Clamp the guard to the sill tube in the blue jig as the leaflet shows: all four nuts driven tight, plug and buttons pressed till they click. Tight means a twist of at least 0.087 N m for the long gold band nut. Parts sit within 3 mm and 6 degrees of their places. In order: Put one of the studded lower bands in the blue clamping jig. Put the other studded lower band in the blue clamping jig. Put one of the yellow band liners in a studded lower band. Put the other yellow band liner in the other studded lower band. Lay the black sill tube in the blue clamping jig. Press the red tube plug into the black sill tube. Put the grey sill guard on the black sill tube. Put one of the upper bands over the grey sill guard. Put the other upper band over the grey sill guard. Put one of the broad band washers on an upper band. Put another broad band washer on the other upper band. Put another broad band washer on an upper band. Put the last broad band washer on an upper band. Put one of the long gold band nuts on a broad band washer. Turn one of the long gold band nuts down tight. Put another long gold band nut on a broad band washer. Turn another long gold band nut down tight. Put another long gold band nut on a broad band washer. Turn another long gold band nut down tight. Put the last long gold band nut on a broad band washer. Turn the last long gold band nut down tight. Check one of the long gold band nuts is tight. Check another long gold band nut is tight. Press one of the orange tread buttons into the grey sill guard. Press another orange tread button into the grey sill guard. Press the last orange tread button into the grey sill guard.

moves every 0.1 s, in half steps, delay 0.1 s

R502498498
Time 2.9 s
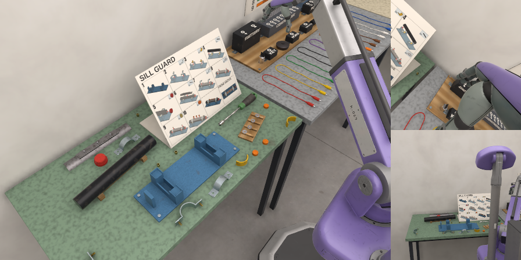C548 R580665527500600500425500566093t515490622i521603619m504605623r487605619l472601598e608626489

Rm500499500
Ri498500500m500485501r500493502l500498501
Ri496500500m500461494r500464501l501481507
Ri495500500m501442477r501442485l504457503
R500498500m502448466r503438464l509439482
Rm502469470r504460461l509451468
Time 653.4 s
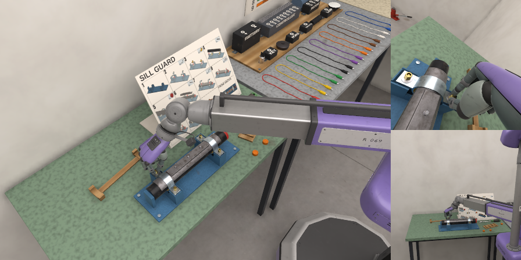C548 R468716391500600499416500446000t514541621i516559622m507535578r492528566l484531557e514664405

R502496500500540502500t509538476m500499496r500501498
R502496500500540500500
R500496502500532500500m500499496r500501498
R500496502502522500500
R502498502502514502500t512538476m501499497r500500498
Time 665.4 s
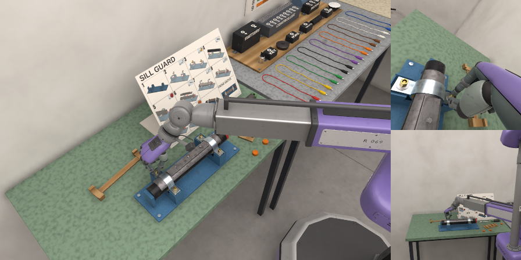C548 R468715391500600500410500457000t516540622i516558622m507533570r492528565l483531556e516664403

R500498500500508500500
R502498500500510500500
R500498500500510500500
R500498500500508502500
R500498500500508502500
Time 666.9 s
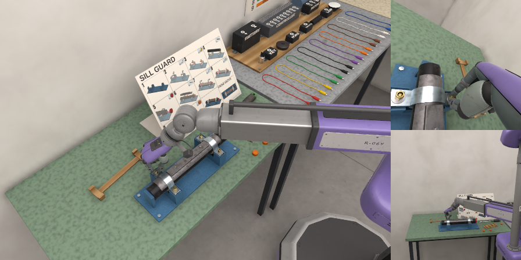C548 R468715391500600500403500477000t513540622i516558621m507533570r492528565l483531556e519664398

R500498502500508500500
R500498502500508500500
R500498502500508502500t512538476
R500498502500510502500
R500498502500510500500
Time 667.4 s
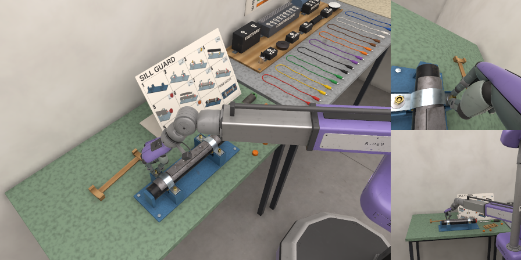C548 R468715391499600500401499483000t512540622i517558621m507533570r492528565l483531556e520664396

R500498502500508500500
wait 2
R501496504t511532482i505471487
Rt505513495i502489497r500500499
Rt500499500i499500500r500500501l500500501
R502498502i499501500r500500499l500500499
R502498502i499501500r500500499l500500499
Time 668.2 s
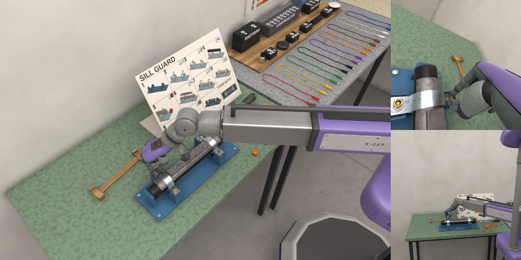C548 R468715391499600500401499487000t512538622i517558622m507533570r492528565l483531557e520664395

Rt500500499i500501500r500500499l501500500
R502496502t500498499i500502500l500500501
Rt501493499i499506501m500500504r500500503l500500502
Rt502492500i499508501m500502508r500499505l500500508
Rt502495500i499505500m500502511r499502508l500500510
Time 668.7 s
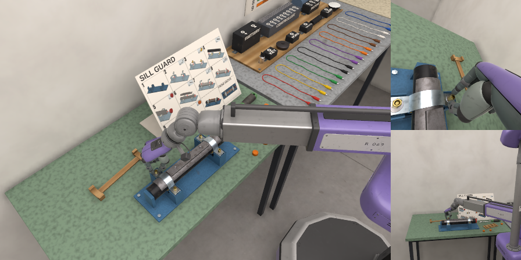C548 R468715391499600500401499487000t512534621i516564622m507533572r492528566l483531557e520664395

Ri500501500m500501505r499501506l500499508
R502498500500492500500t501500500i500498500m500501507r499501504l500501506
R502498500500478500500i500498500m500501506r500501503l500502505
R502498502500466500500r500501503
R502498502500460500500m500501503r500501502l500501502
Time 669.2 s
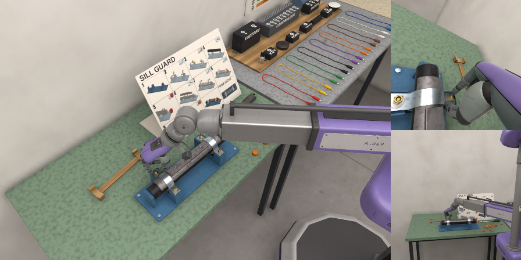C548 R468715391500600500403500475005t514530622i515565623m507535585r492530576l482532568e519664398

R502498502500460500500r500501502l500500502
R502498500500460500500r500501501
R502496500498460500500
R502496502498460500500l500500501
R500498502500460500500
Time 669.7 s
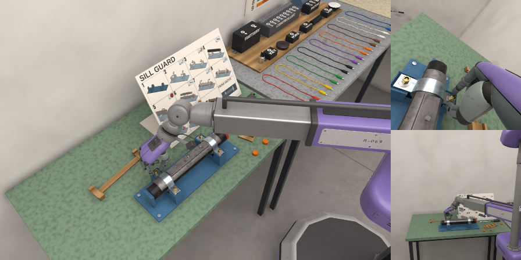C548 R468715391499600500415499447005t514530622i515565623m507536586r492531578l482532570e515664404

R500498500500460500500
R502498500500460500500
R502498502500460498500
R502498502500460498500
R502498502500460498500
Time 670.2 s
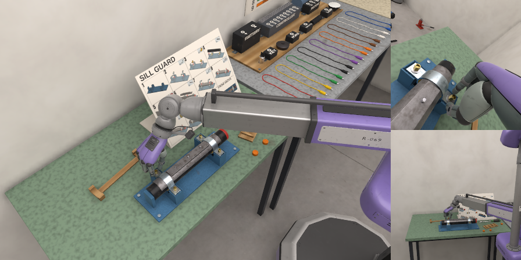C548 R468715391500600501438500422005t514530622i515565623m507536586r492531578l482532570e508664409

R502498502500460500500
R502496500500460500500
R502496500498460500500
R502498500500460500500
R502498502500468498500
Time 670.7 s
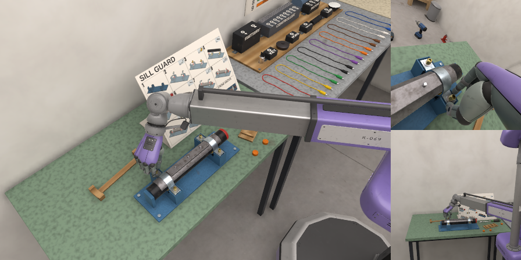C548 R468715391499600500467500406005t514530622i515565623m507536586r492531578l482532570e499664413

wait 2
R504498499500500500500
hold
R502498500t500501500i500498500
Rt501504500i501495499
hold
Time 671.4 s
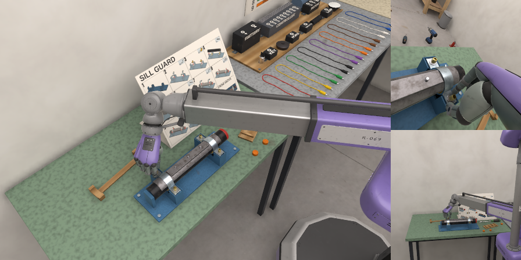C548 R468716391500600500478500403005t514530622i515564623m507536586r492531578l482532570e495664414

Rt500504500
Rt500504500i499507501
Ri499508501
Rt500504500
Rt500504500
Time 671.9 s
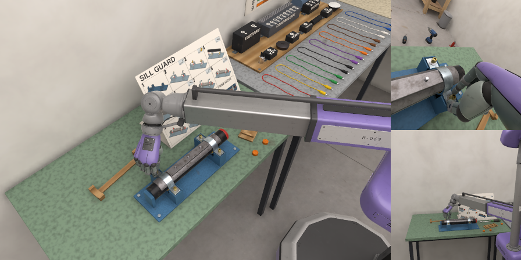C548 R468716391500600500478500403000t515536622i516566623m507536586r492531578l482532570e495664414

Rt500504500i500502500
Rt500502500
Rt501509497i501492499m500500499r500500498l501500499
Rt503521489i503477494m500499496r500499496l501500497
Rt505533480i506465487m500498496r500499496l502499496
Ri505472488m500498496r500499496l502499496
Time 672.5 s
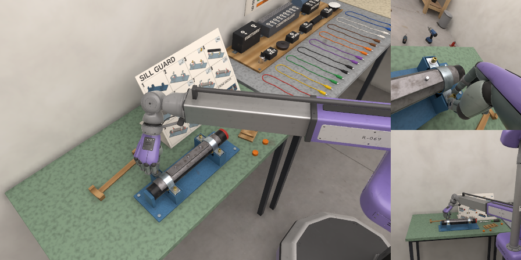C548 R468716392500600500478500403000t515540621i516561622m507536585r492531576l482532568e495664414

Rt506533479i506470486m500498496r500499496l502500496
Rm500498496r500499496l501499496
Rm500498496r500499496l501499496
Rm500498496r500499496l500499496
Rr500499496
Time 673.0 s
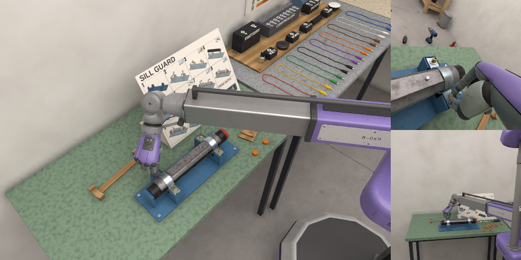C548 R468716392500600500478500403000t514541621i516560621m506535582r492529571l484530561e495664414

Rm500499496r500499496l500500498
R502496498500502500500m501499496r500499496l500501498
R502496498500504500500
R502496498500508502500m500499496r500500496l500501499
R502496498500510502500
R502496498500510500500t508532479m500499496
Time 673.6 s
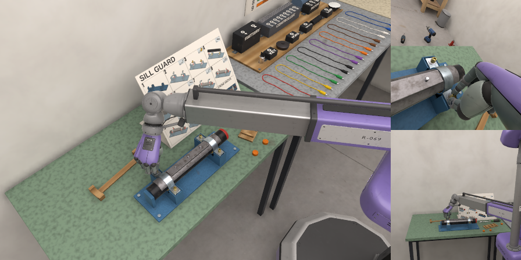C548 R468716392500600500474500403000t514541621i516560621m507535578r492528566l483531557e496664414

R502496498500508500500m500499496r500501497l501500500
R502496498500508500500
R502496498500510502500m500499496
R502496498500510500500
R502496498500510500500m500499497
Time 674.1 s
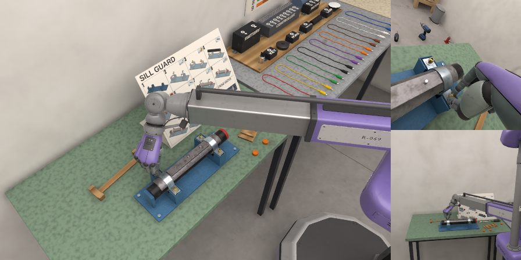C548 R468716392500600500467500405000t514541620i516560621m507534573r492529564l483531556e498664414

R502496498500508500500
hold
R502496498500504502500
hold
R502496498498504500500
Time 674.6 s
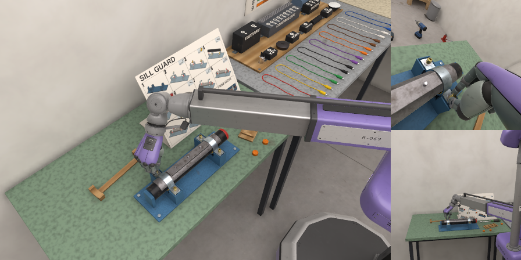C548 R468716392500600501463500407000t514541620i516560621m507533571r492529564l483531556e499664413

hold
R502496498500504500500
R502496498500506500500
R502496498500510500500
R502496498500510502500
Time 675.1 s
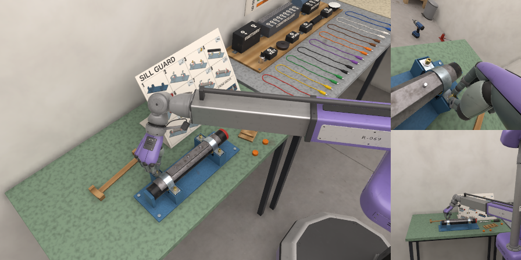C548 R468716392500600500460500408000t514541620i516560621m507533571r492529564l483531556e500664413

R502496498500510502500
R502496498500508500500
R502496498500508500500
R502496498500508500500
R502496498500510500500
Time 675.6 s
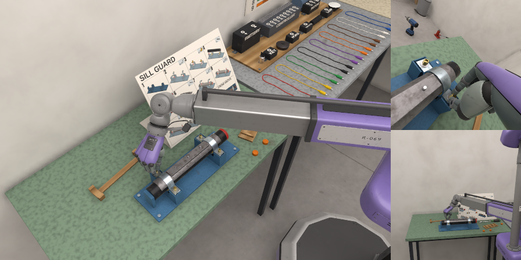C548 R468716392500600500453500412000t514541620i516560621m507533571r492529564l483531556e502664413

R502496498500510500500
R502496498500510502500
R502496498500510502500
R502496498500510500500
R502496498500510500500
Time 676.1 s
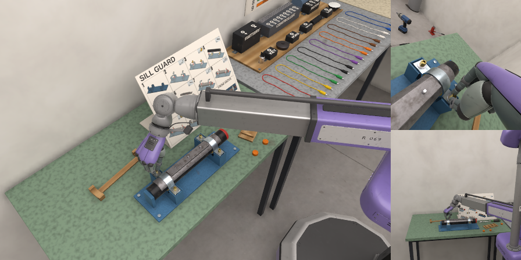C548 R468716392500600500446500416000t514541620i516560621m507533571r492529564l483531556e504664412

hold
R502496498500506502500
Rt509532479m500500499
R502496498500504500500
hold
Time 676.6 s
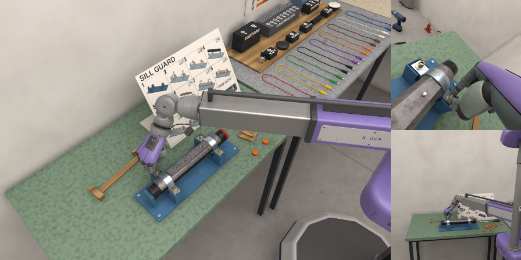C548 R468716392500600500442500418000t515541620i516560621m507533570r492529564l483531556e506664411

R502496498500504500500
R502496498498506500500
R502496498498508500500
R502496498500508500500
R502496498500508502500
